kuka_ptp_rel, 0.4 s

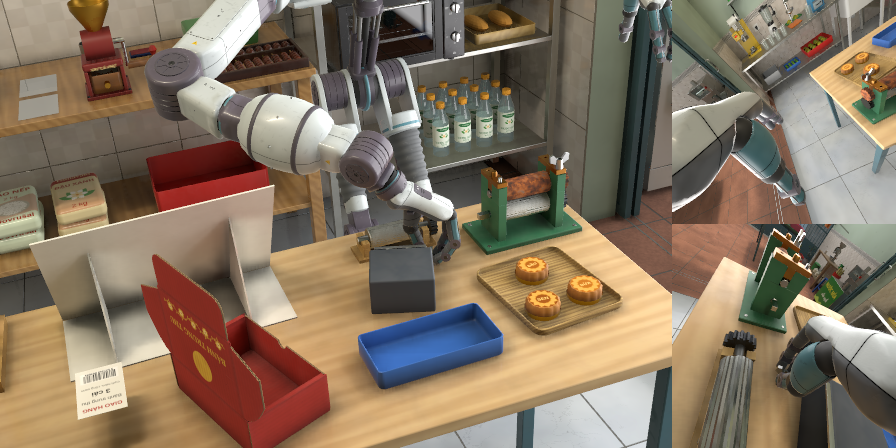R joints 87 51 -83 96 88 -45 -28, 709 -158 26, 0 -1 -100, 41 91 -1, 5, tips 22 45 153, 30 70 154, 6 70 154. L joints 21 73 18 132 65 -83 36, 545 422 300, 0 0 -100, -100 0 0, 119, tips 21 14 152, 30 -130 154, 6 -130 154. Torso joints 480. Base. Camera 2026 -712 959, -83 23 -51, 31 95 -9

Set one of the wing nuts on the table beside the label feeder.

R: PTP_REL {A1 0.09, A2 0.08, A3 0.07, A4 0.23, A5 -0.08, A6 -0.12, A7 0.21}
R: GRIP(6.9)
R: SET_thumb({thumb_x -1.1, thumb_y -11.8, thumb_z 3.1})
R: SET_index({index_x 1.5, index_y 6.4, index_z 2.1})
R: SET_middle({middle_x -0.3, middle_y 4.7, middle_z 2.2})
L: PTP_REL {A1 -0.05, A2 -0.05, A3 0.11, A4 0.05, A5 0.00, A6 -0.06, A7 -0.01}
